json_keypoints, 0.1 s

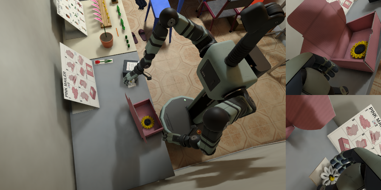R 524 -200 135, 1 0 -100, 100 6 1, 49, tips 12 11 104, 17 73 106, 3 72 105, -11 69 102. L 405 224 143, 3 -14 -99, -87 48 -9, 32, tips 13 -17 105, 17 -62 105, 3 -61 106, -10 -62 102. Base. Camera 651 337 1161, -16 -38 -91, -96 29 4
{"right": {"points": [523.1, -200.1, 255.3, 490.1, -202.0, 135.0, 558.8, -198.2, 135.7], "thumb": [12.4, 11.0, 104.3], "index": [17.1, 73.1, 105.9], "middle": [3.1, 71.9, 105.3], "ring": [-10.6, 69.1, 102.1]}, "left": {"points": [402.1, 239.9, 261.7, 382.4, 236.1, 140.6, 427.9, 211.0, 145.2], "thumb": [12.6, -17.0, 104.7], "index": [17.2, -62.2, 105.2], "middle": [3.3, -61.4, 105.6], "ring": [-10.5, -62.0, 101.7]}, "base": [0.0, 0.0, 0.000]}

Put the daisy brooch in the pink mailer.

{"right": {"points": [517.3, -152.7, 249.6, 491.7, -155.2, 129.4, 545.4, -150.3, 129.9], "thumb": [11.8, 16.9, 103.7], "index": [17.1, 72.0, 105.9], "middle": [3.2, 67.5, 104.6], "ring": [-10.5, 68.4, 102.1]}, "left": {"points": [402.3, 239.6, 261.7, 382.5, 235.9, 140.6, 427.8, 210.8, 145.1], "thumb": [12.7, -17.0, 104.6], "index": [17.2, -62.0, 105.1], "middle": [3.3, -61.9, 105.2], "ring": [-10.4, -62.1, 101.7]}, "base": [0.2, 0.1, 0.000]}
